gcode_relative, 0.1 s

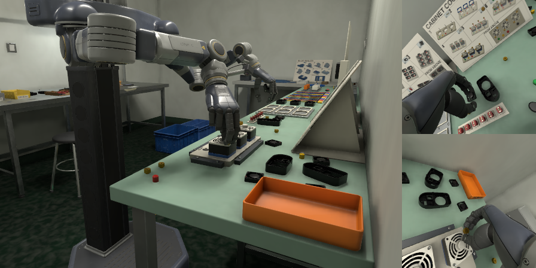R 509 -142 69, 0 0 -100, 66 -75 0, 14, tips 13 33 124, 24 61 125, 7 62 125, -10 43 56, -22 42 51. L 452 407 99, 0 0 -100, -100 0 0, 23, tips 15 -28 124, 24 -66 126, 6 -66 126, -10 -40 66, -21 -39 59. Base. Camera 775 -791 267, -45 85 -26, 88 47 0

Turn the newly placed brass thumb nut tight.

T1 G91 G1 X0.0 Y0.0 Z0.0 A0.0 B0.0 C0.0 S15.5
T1 M100 (ring) 0.0 -0.6 1.0
T2 G91 G1 X0.0 Y0.0 Z0.0 A0.0 B0.0 C0.0 S22.6
